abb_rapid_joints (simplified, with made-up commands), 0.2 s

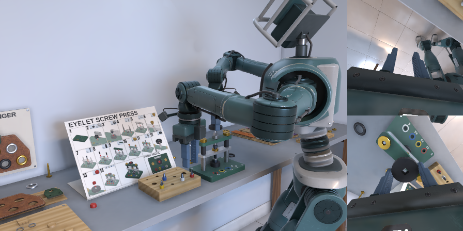R joints 105 33 -101 123 -81 81 64, 341 -87 199, 0 0 -100, -40 92 0, 56. L joints 88 80 -84 125 -87 94 -155, 348 332 198, 0 -1 -100, -34 -94 1, 35. Torso joints 429. Base. Camera 134 1192 540, 28 -93 -22, -96 -29 -3
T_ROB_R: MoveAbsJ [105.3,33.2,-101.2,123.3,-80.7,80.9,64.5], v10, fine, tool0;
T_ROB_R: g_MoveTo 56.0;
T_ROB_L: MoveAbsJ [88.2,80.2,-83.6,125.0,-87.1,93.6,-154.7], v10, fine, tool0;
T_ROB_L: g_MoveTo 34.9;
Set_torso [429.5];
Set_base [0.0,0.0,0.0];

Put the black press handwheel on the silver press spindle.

T_ROB_R: MoveAbsJ [104.6,33.1,-101.6,123.1,-81.4,80.3,65.0], v30, fine, tool0;
T_ROB_R: g_MoveTo 46.2;
Set_base [-0.1,-0.1,0.0];
